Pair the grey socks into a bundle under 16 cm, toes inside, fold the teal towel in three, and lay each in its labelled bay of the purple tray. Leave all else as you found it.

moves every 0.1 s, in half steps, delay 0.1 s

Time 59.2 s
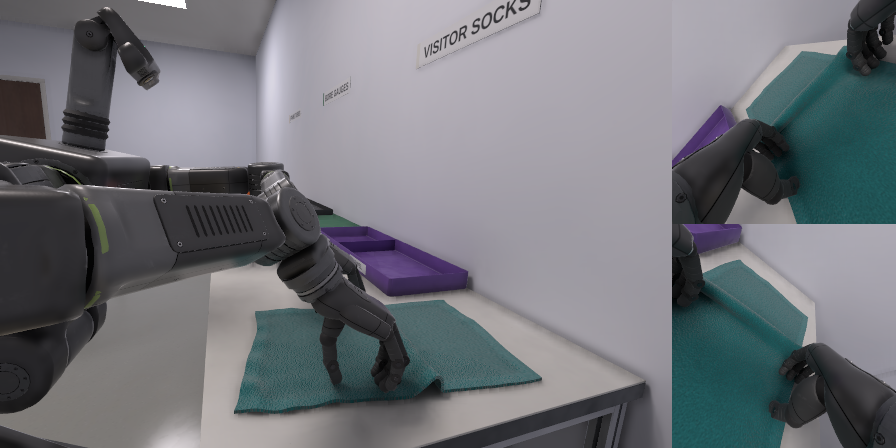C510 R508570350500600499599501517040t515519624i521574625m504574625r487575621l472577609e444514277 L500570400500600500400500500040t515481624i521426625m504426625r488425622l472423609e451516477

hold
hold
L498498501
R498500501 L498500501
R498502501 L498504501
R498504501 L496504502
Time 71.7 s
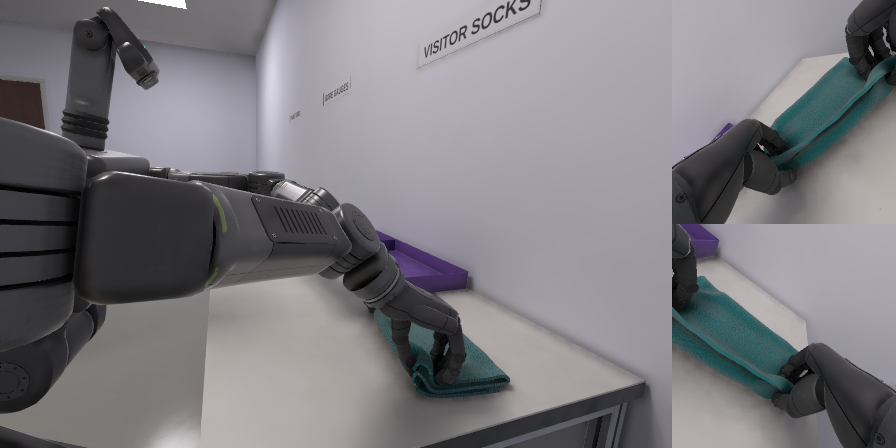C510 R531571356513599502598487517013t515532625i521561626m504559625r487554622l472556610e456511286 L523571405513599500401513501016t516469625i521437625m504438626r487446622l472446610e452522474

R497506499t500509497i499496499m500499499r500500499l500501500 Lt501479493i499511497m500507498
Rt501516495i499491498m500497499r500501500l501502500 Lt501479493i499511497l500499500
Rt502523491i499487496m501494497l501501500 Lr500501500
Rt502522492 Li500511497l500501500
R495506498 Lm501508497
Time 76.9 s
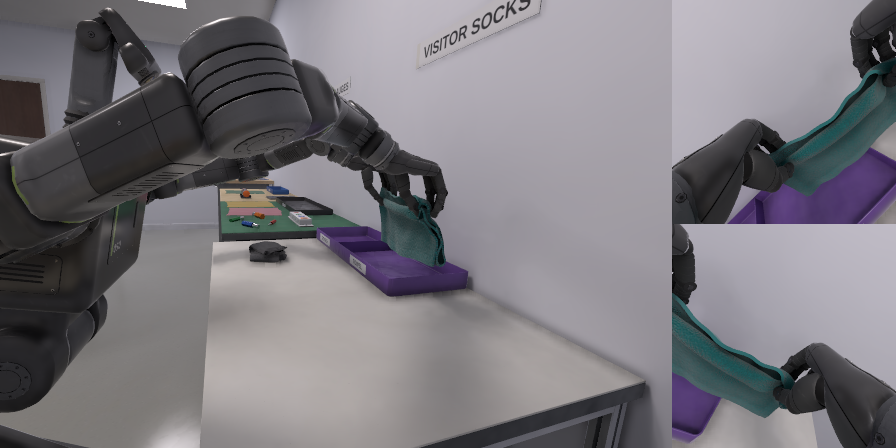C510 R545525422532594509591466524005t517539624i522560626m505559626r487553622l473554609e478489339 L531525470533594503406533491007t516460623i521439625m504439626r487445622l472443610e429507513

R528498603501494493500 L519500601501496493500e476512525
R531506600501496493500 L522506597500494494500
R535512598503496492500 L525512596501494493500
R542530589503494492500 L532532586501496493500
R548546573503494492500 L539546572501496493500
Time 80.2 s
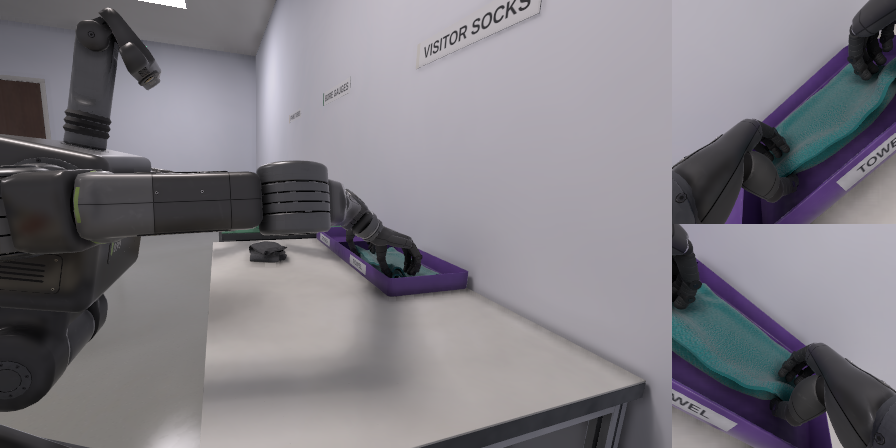C510 R540568450525597509591474533034t515522624i521571625m504572625r487572622l472574610e484516362 L523568498526597504405526484034t515478624i521429625m504428625r487428622l472427610e415527525

R500498494
hold
hold
R497494497 L498494496
R497478497 L497474497
R494460496 L490448496501500502500t500503500i500497500m500497500r500497500l500497500
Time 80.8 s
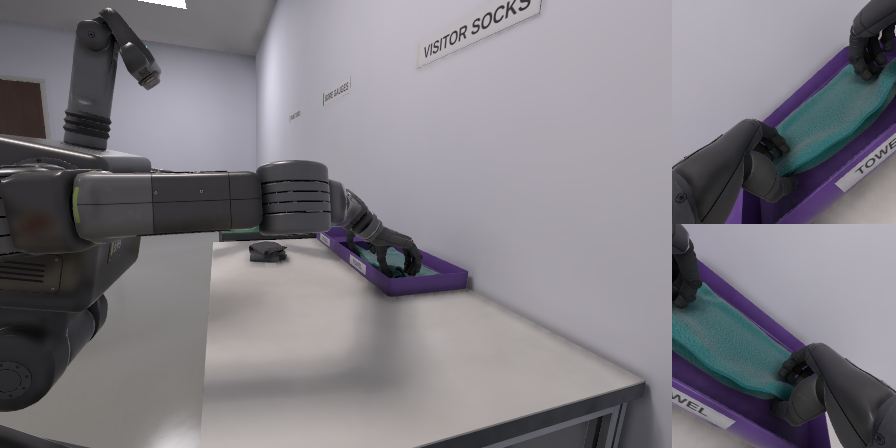C510 R540567450525597509591474533034t515522624i521571625m504572625r487572622l472574610e484515361 L523567497525597504405526484034t515478624i521429625m504428625r487428622l472427610e415526525

R490442491499500503500 L477426497500498504500t500508500i500491500m500492500r500492500l500491500
R485436485498500505500 L459422496499496507500t500513500i500487500m500487500r500487500l500486500
R479434472498500505500 L438432498499494507500t500516500i500484500m500484500r500484500l501488499e470464517
R473440462499500507500 L419448497497494508500t500518500i500483500m500483500r500483500l501489497e456470523
R466450451497500508500 L405470501497494508500t500518500i500483500m500483500r500486500l501490496e441484529
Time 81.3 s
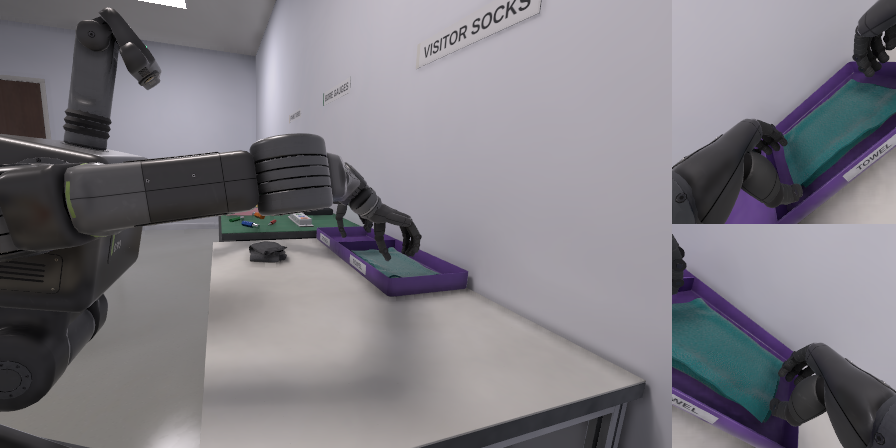C510 R536552445521597507592478533034t515522624i521571625m504572625r487572622l472574610e483506355 L510550497520598504404521480073t515496625i521409626m504409625r487409622l473411609e408518529

R464460446497500508500 L400484501498494510500t500514499i500490500m500487500r500487500l499486494e434494530
R462470440497500508500 L399492502498494510500i500494499e433498526
R462476436499500507500 L399490502499494509500e430496523
R459482435497500508500 L399494502499494509500m500499500e432494518
R459482435497500508500 L399494502498494510500
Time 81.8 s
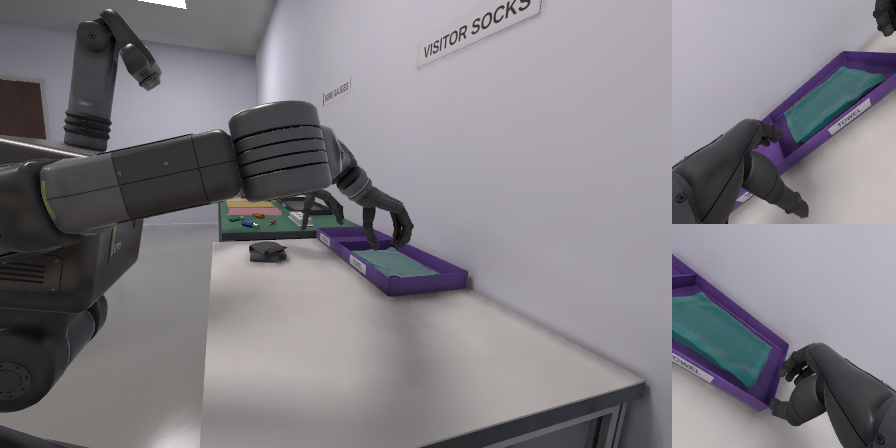C510 R525544428514599505593485533034t515522624i521571625m504572625r487572622l472574610e482501340 L482547498513599503404513474096t515510624i521396625m504396625r487396622l472397603e390517535

R459482435497500508500 L397494502498496510500
R459484435497500508500 L397496502498496510500
R460482437497500508500 L400506501498494510500
R460482437497500508500 L406520498497494508500
R462484436497500508500 L419544497497494508500
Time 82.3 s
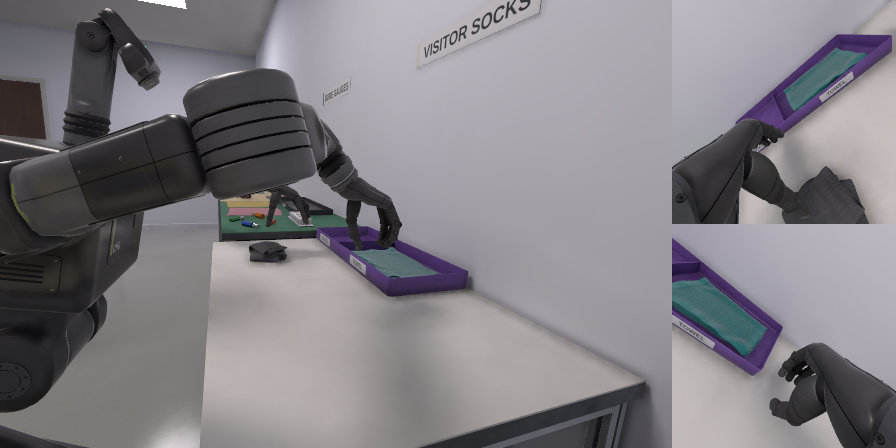C510 R515541413509600502594491534034t515522624i521571625m504572625r487572622l472574610e478498324 L459549498507600502405507469096t515510624i521396625m504396625r487396622l472397603e370518537

R463484438499500507500 L433564496498494510500
R465486443497500508500 L456572495498494510500
R471486452497500508500 L476568495499496507500
R477488460497500508500 L488558497500498504500
R481492471499500507500 L492544497
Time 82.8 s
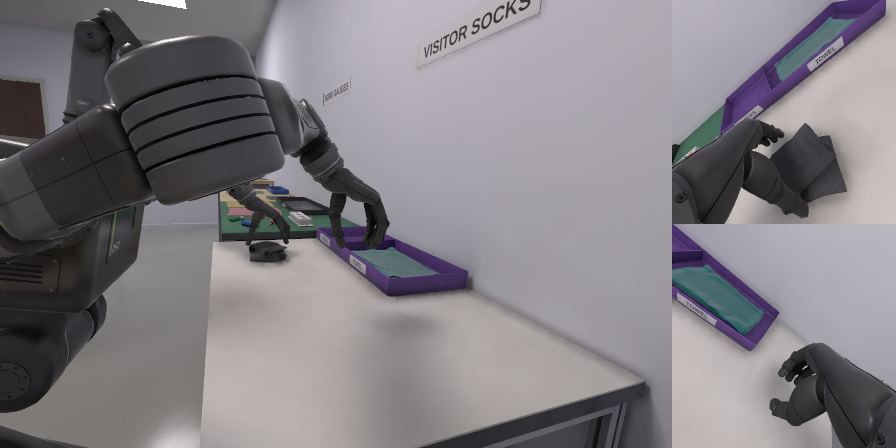C510 R506537399502600500594498534034t515522624i521571625m504572625r487572622l472574610e473498312 L448567497500600500406500465096t515510624i521396625m504396625r487396622l472397603e361521537

R489494483 L495522498
R495496493499500503500
hold
L499498498
hold
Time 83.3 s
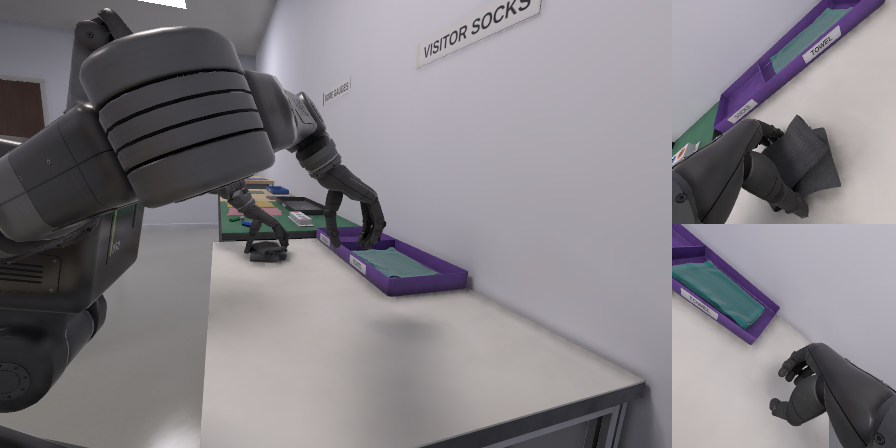C510 R506537398500600500594500534034t515522624i521571625m504572625r487572622l472574610e472498311 L447569497500600500406500465096t515510624i521396625m504396625r487396622l472397603e360522536

hold
L497500499
L497502499
hold
L499502498
Lt500495501i500502501m500502500r500502500l500502501
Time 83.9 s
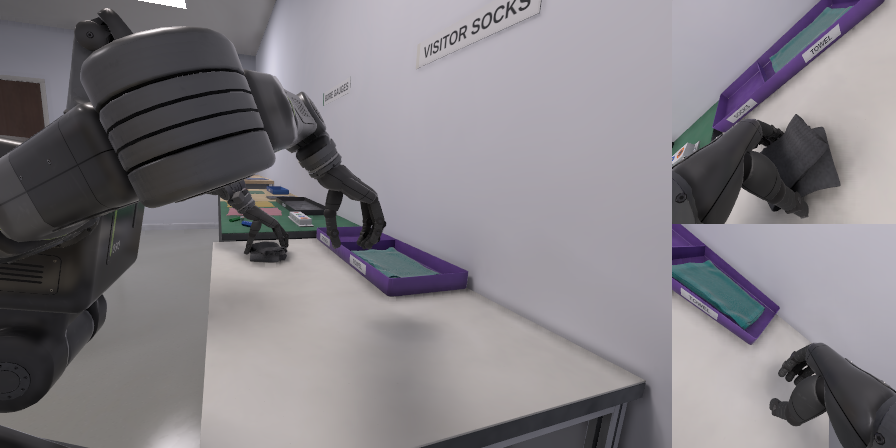C510 R506537398500600500594500534034t515522624i521571625m504572625r487572622l472574610e472498311 L447570497500600500406500465096t515510624i521396625m504396625r487396622l472398603e360522536

Lt500490501i500508501m500508500r500507500l500506503
Lt500487500i500511500m500512500r500511500l500508504
Lt500489500i500510500m500512500r500511500l500507503
Lt500490500i500509500m500512500r500511500l500508503
L499500498t500488500i500511500m500512500r500511500l500509502
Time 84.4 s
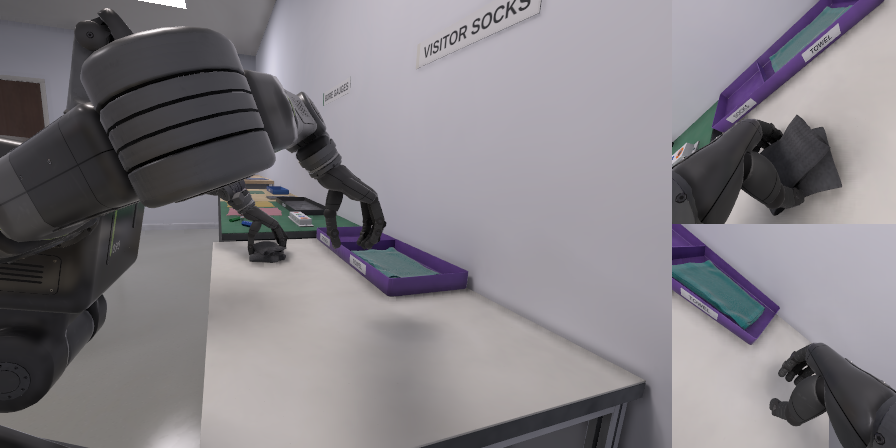C510 R506537398500600500594500534034t515522624i521571625m504572625r487572622l472574610e472498311 L447570497500600500406500465065t515492625i521412626m504413626r487412622l472409609e360522536

L499502498t500487500i500510500m500512500r500511500l500512501
Lt500489500i500510500m500512500r500512500l500513500
L497502499t500491500i500511500m500512500r500512500l500511500
Lt500491500i500513500m500513500r500513500l500512500
Lt500490500i500514500m500513500r500513500l500512500
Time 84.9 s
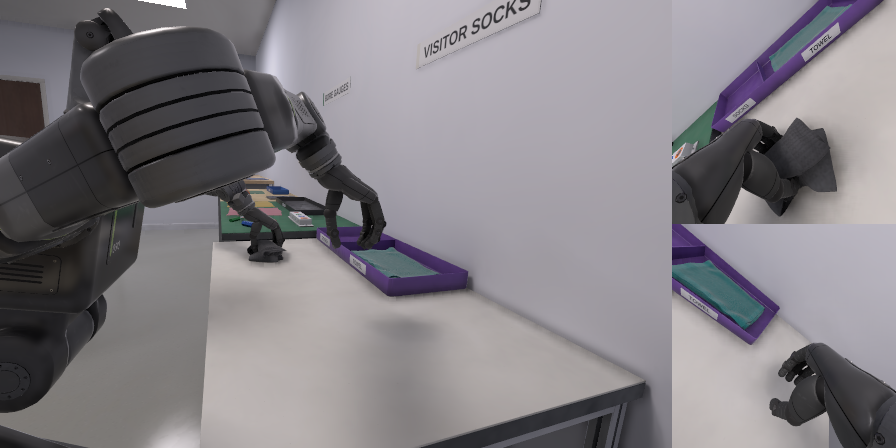C510 R506537398500600500594500534034t515522624i521571625m504572625r487572622l472574610e472498311 L447571497500600500406500465035t515479625i521428626m504430626r487429622l472427609e360522536

Lt500489500i500514500m500513500r500513499l500512500
Lt500488499i500508499m500506499r500507499l501506500
Lt499496499m500502499r500506500l501506500
Lt500492498i500506499m500504499r500508500l500508500
L499500498t500487496i500509498m500505499
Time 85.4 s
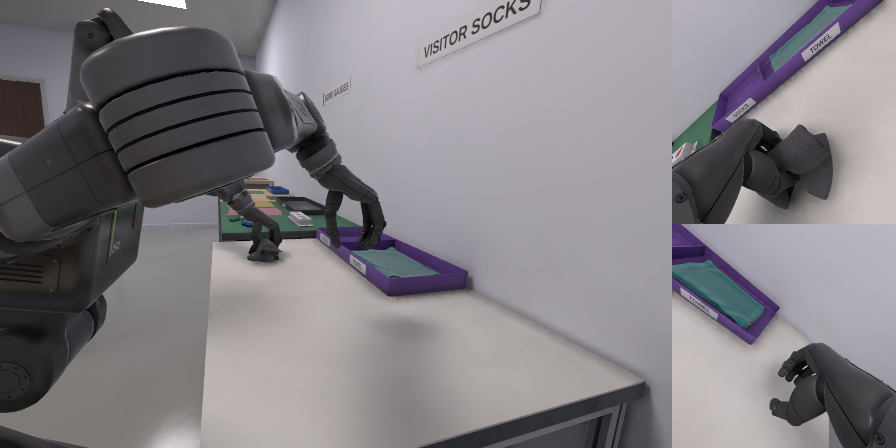C510 R506537398500600500594500534034t515522624i521571625m504572625r487572622l472574610e472498311 L447571497500600500406500465016t516471625i521440626m504440625r487442622l472441610e360522536

Lt500484495i500510497m501506498
Lt500484495
Li499508497
Lt500486496
Lm500504499r501503499
Lt500485496l501501500
hold
L499498498i500509497r500503499
L500484500m500504498l500501500
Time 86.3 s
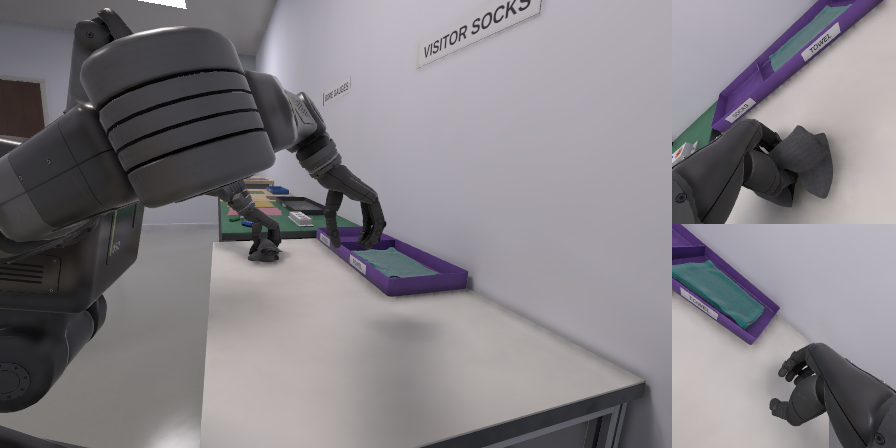C510 R506537398500600500594500534034t515522624i521571625m504572625r487572622l472574610e472498311 L447571497500600500406500465011t516469624i521443625m504443625r487446622l473446610e361522537

L503462501
L509440507r500503499l500501500
L517424510501500497500m500504499
R498498496 L530422520500500496500
L546426531501500493500t500484495
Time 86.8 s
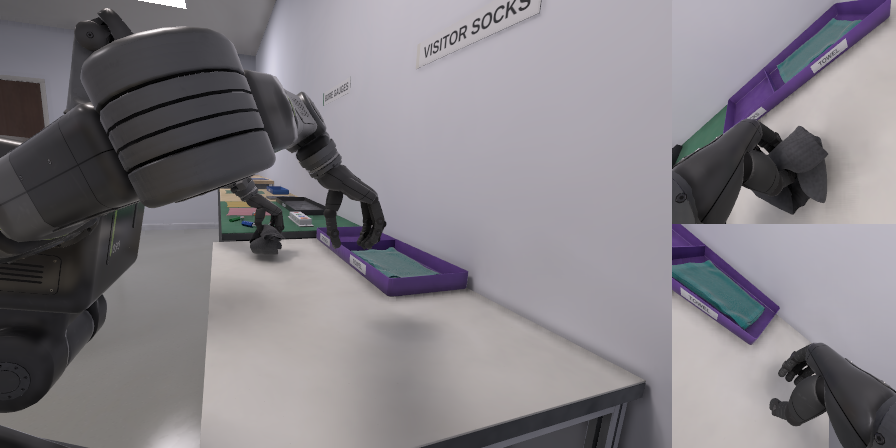C510 R506537398500600500594500534034t515522624i521571625m504572625r487572622l472574610e472498311 L451557500502600500406502465010t516469624i522443625m504444625r487447622l472447610e363520537

L556442539503500492500l500501500
L561458542503500492500i499510497m500504498
L558470539503500492500
L548478532503500492500
L530486520504500494500r501503500
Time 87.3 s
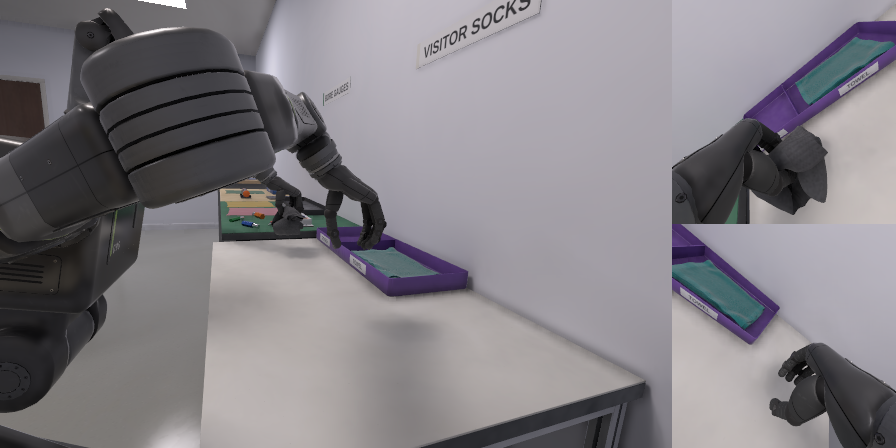C510 R506537398500600500594500534034t515522624i521571625m504572625r487572622l472574610e472498311 L467546511508600503407509465010t516468624i522443626m503444625r487447622l472447610e372519537

L512492508
L502496499501500497500
L499498498
hold
hold
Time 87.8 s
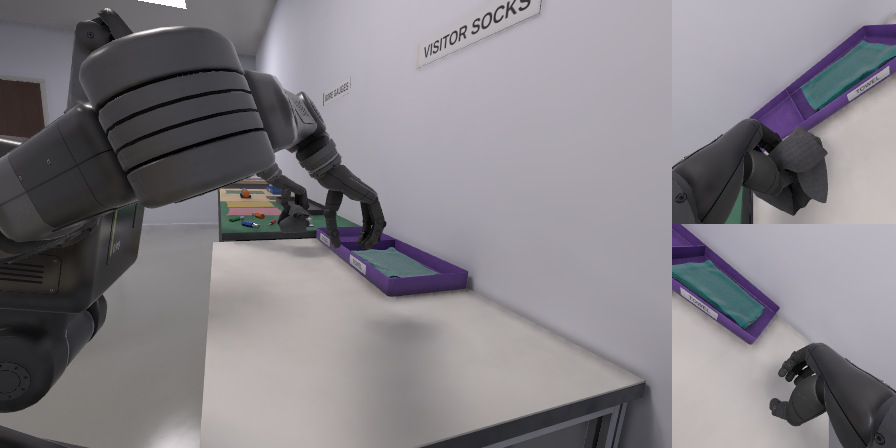C510 R506537398500600500594500534034t515522624i521571625m504572625r487572622l472574610e472498311 L468546512510599503407510466010t516468624i522443626m503444625r487448623l472447610e372519537

hold
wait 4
L521496513
L547496530e532496499
L571498544501500497500e549496497
L582498550e552494495
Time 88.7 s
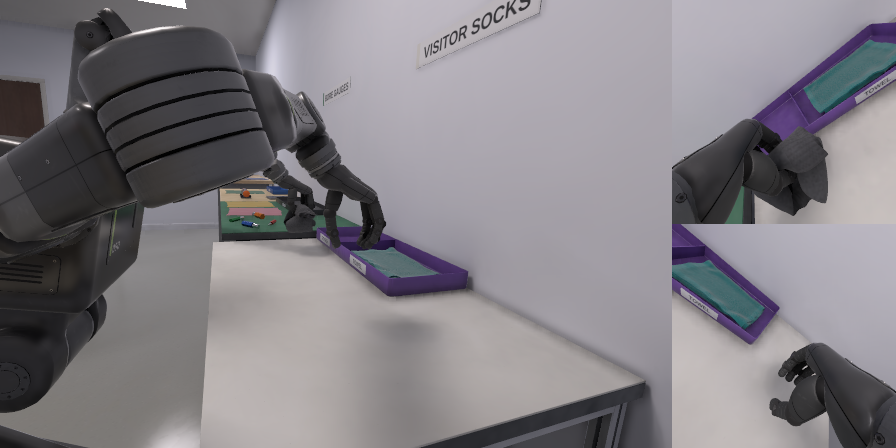C510 R506537398500600500594500534034t515522624i521571625m504572625r487572622l472574610e472498311 L479546519510599504407511466010t516468624i522443626m503444625r487448623l472448610e378519537

L588498554
L589496556501500497500
L591500557
L594498558503502497500
L591502557
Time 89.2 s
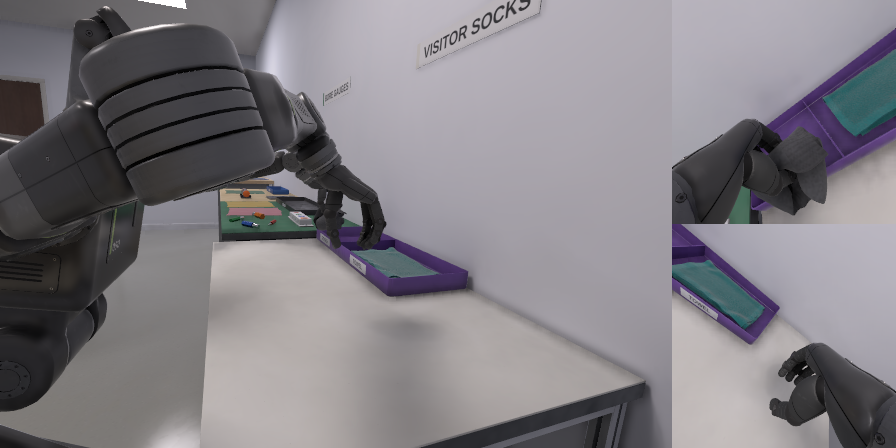C510 R506537398500600500594500534034t515522624i521571625m504572625r487572622l472574610e472497311 L501546533511599504406511466010t516468624i522443626m503444625r487448623l472447610e396519534

L589510556503500497500
L579534547e567508469
L564560538
L541574526501500497500
L523576512
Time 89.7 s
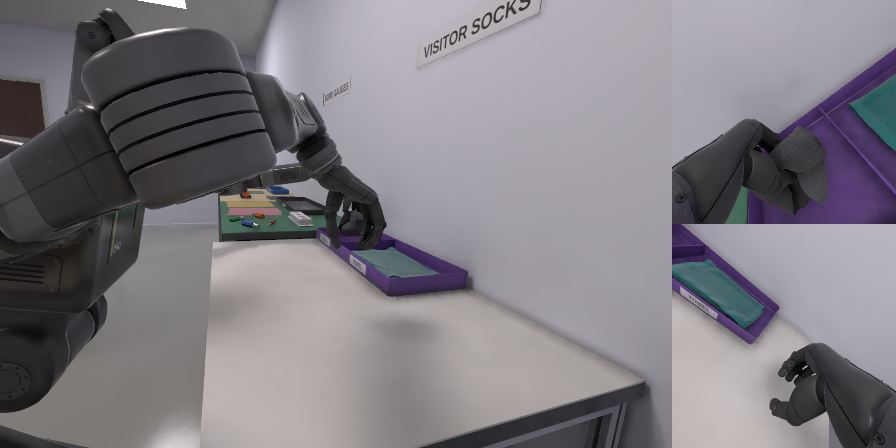C510 R506537398500600500594500534034t515522624i521571625m504572625r487572622l472574610e472498311 L519558544512599504406512467010t517468624i522443626m503444625r487448623l472448610e413522527

L509566505
L504550500r500502499
L501524497t499494498i499500499m500495500r499492501l498491502
L501506497t499514501i500481501m500484501r499478501l497479503
L499498498t499527500i500471500m501473501r499469500l500468500
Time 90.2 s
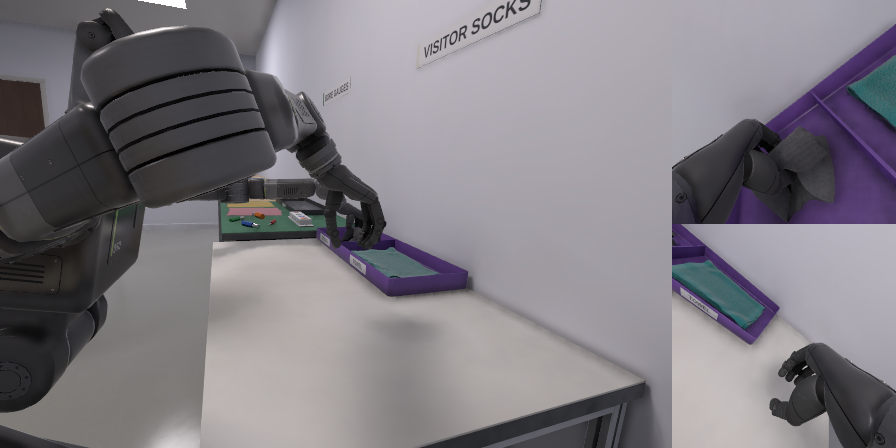C510 R506537398500600500594500534034t515522624i521571625m504572625r487572622l472574610e472498310 L521569545513599504407513467019t516471624i521437626m503437626r486438624l470437612e414527526

Lt499528500i500472499m501478500r501477499l501475497
Lt499517499m500482499r502488498
Lt500506499i500494499m500491499r501491498l502492497
Ll501493498
Ll500493498
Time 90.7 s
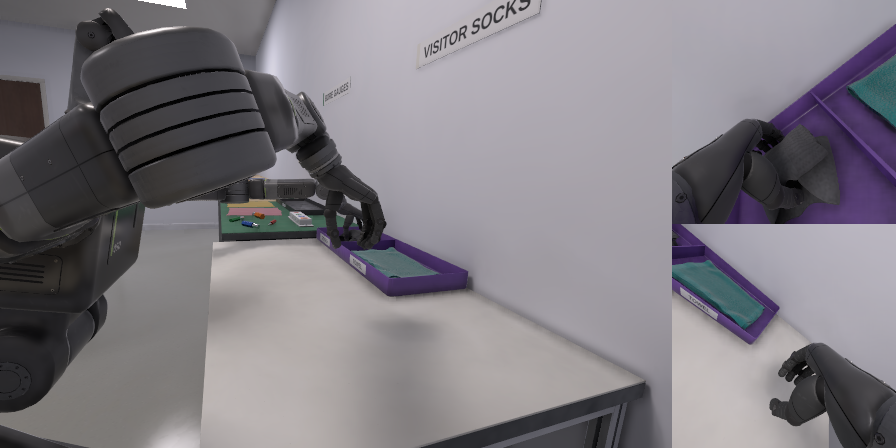C510 R506537398500600500594500534034t515522624i521571625m504572625r487572622l472574610e472498311 L521569545513599504407513467072t515497624i521409625m504410625r487411622l473413610e414527526

hold
hold
hold
Ll500499500
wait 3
L497472497
L492444497
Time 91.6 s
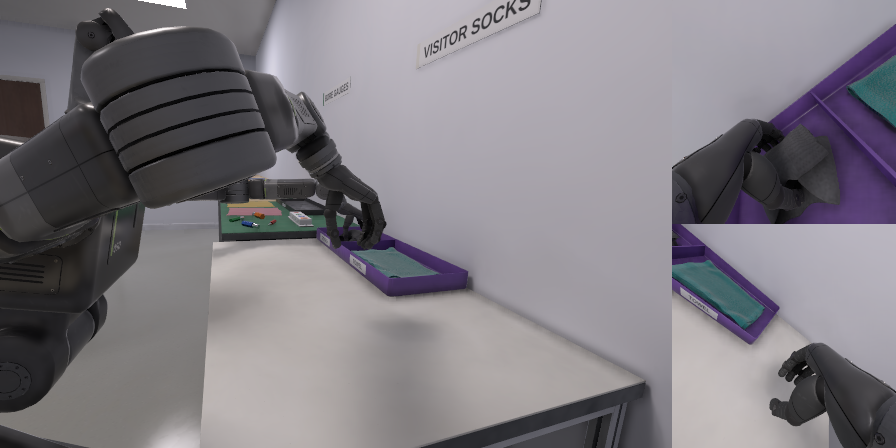C510 R506537398500600500594500534034t515522624i521571625m504572625r487572622l472574610e472498311 L521567545512599504407513467073t515497624i521409625m504410625r487409622l472409608e414527526

L485418495e492464506
L476410495e484462509
L458412494e466466517
L439422493
L420436495
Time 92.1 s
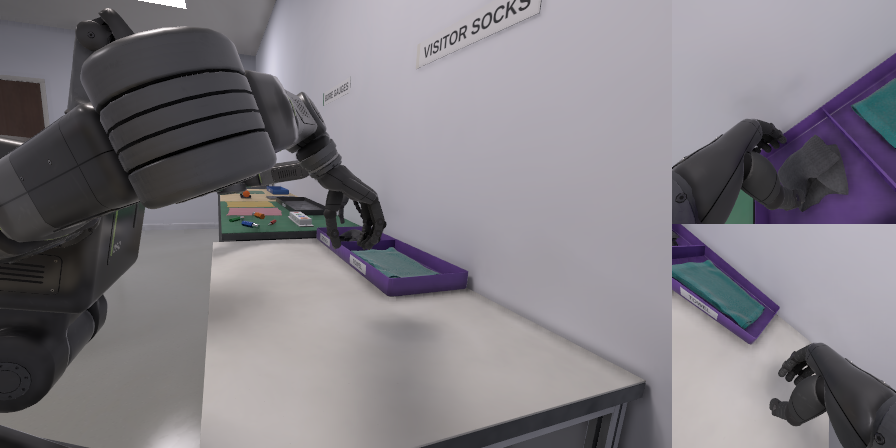C510 R506537398500600500594500534034t515522624i521571625m504572625r487572622l472574610e472498311 L513547544513599505407514467073t515497624i521409625m504410625r487409622l472409608e407518530

L408448493500500500500
L404460493
L404462493
L413466494
L424468495
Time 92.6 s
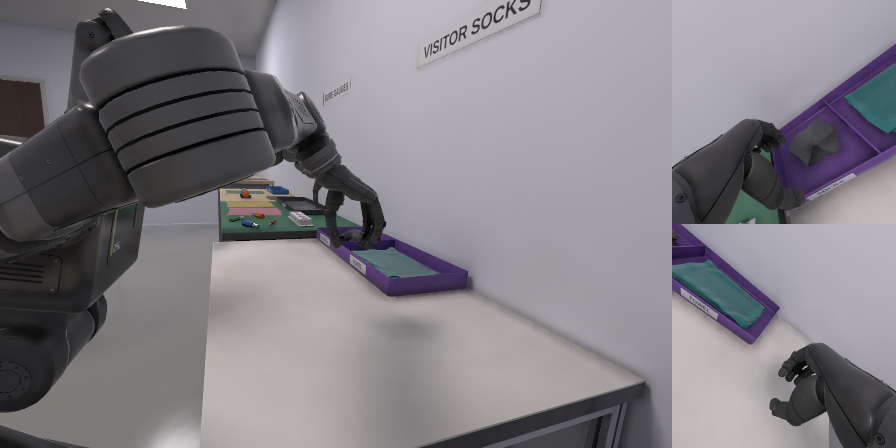C510 R506537398500600500594500534034t515522624i521571625m504572625r487572622l472574610e472498311 L487535543513599505407514467073t515497624i521409625m504410625r487409622l472409608e385517536

L441476494
L455482495
L476488495
L490494498
hold
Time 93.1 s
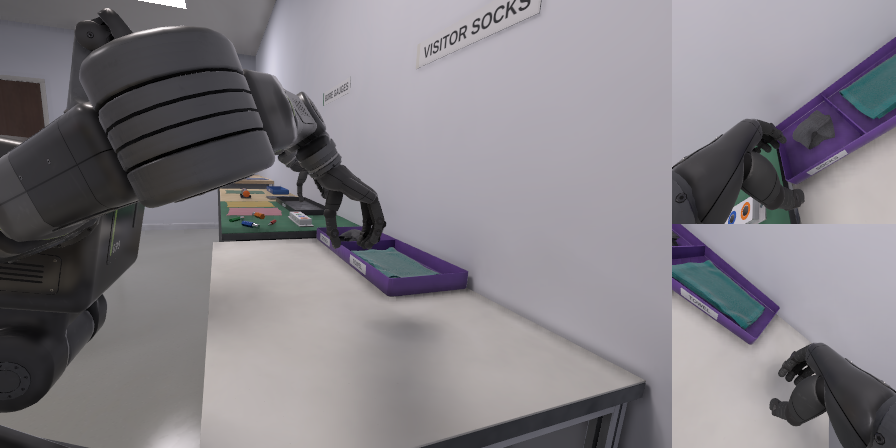C510 R506537398500600500594500534034t515522624i521571625m504572625r487572622l472574610e472498311 L480533542513599505407514467073t515497624i521409625m504410625r487409622l472409608e378517537

hold
hold
hold
hold
hold
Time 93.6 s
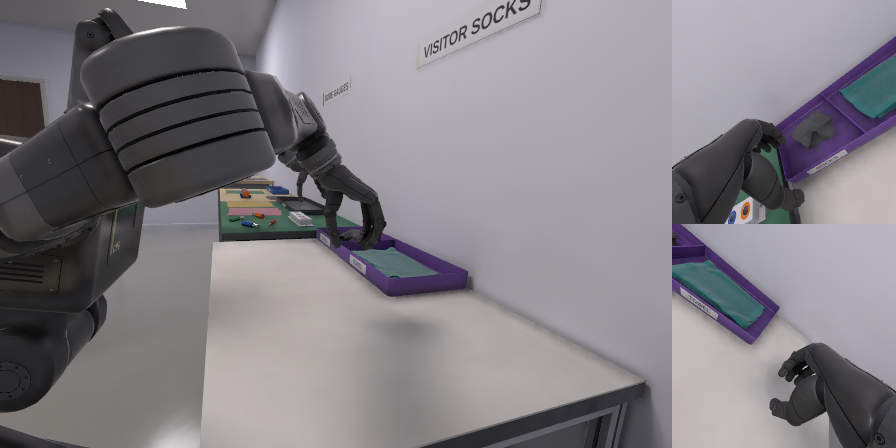C510 R506537398500600500594500534034t515522624i521571625m504572625r487572622l472574610e472498311 L480533542513599505407514467073t515497624i521409625m504410625r487409622l472409608e378517537

hold
hold
hold
hold
hold
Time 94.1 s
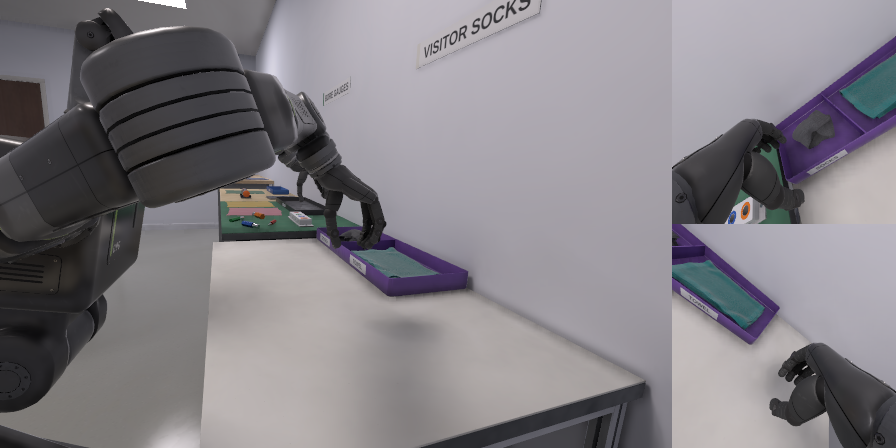C510 R506537398500600500594500534034t515522624i521571625m504572625r487572622l472574610e472498311 L480533542513599505407514467073t515497624i521409625m504410625r487409622l472409608e378517537

done
